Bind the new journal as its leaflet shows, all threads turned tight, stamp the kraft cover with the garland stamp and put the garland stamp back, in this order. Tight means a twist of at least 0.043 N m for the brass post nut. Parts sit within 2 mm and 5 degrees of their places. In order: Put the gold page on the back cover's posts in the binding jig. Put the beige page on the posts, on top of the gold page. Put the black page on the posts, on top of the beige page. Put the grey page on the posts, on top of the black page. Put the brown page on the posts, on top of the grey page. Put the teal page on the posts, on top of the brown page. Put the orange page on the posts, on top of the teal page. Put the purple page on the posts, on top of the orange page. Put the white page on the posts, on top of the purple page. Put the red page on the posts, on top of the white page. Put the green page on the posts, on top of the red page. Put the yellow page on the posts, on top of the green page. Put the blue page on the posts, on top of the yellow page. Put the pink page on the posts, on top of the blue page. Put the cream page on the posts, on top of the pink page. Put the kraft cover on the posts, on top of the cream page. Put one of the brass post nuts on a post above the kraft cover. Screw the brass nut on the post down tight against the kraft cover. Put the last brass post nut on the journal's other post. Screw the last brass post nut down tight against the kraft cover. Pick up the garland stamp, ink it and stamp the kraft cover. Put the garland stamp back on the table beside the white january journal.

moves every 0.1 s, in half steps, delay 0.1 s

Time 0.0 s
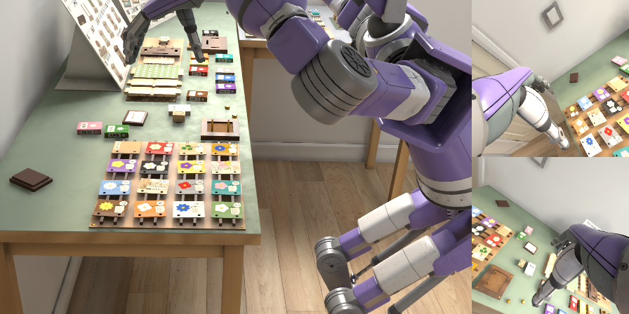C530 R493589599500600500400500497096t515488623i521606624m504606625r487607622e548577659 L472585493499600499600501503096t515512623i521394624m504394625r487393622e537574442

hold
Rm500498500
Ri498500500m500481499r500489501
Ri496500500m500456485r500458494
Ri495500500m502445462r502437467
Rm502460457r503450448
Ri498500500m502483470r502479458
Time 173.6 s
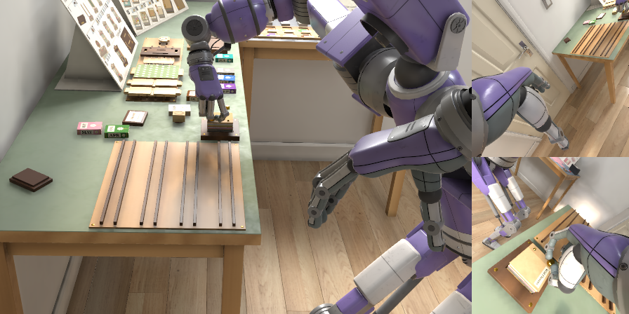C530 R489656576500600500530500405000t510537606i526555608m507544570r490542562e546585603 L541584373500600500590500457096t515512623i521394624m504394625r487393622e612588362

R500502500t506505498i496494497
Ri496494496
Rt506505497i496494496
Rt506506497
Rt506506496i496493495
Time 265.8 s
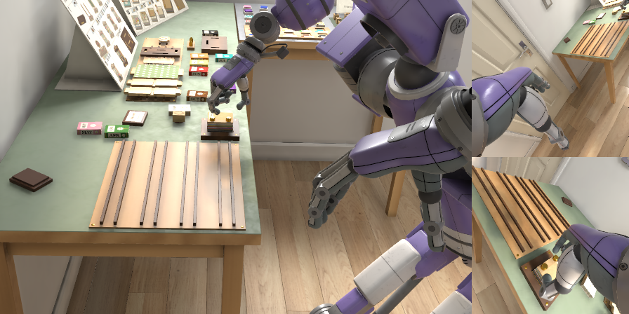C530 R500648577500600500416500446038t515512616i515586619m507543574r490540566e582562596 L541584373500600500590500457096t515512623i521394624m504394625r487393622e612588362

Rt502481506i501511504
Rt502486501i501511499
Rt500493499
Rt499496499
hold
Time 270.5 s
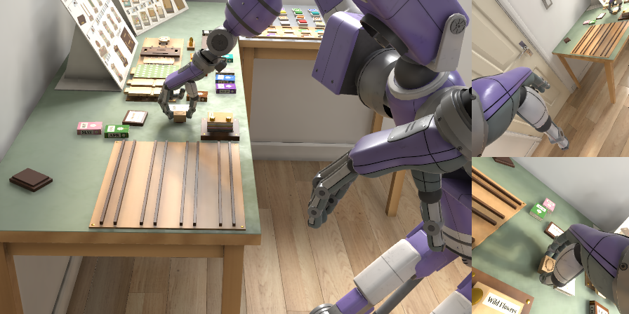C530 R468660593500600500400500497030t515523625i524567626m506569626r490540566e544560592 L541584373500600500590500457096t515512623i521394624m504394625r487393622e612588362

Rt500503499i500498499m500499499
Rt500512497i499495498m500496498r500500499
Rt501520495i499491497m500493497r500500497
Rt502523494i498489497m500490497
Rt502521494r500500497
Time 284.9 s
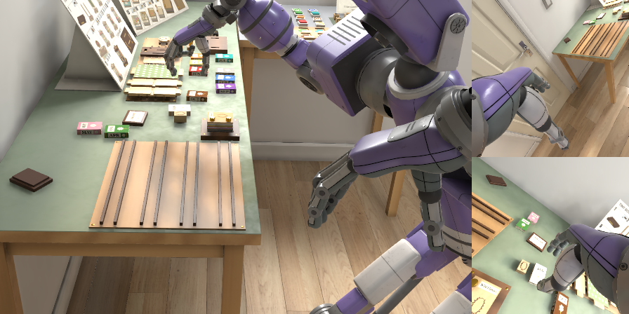C530 R473633600500600500400500497060t515509625i523584626m506584625r490540566e556629599 L541584373500600500590500457096t515512623i521394624m504394625r487393622e612588362

done
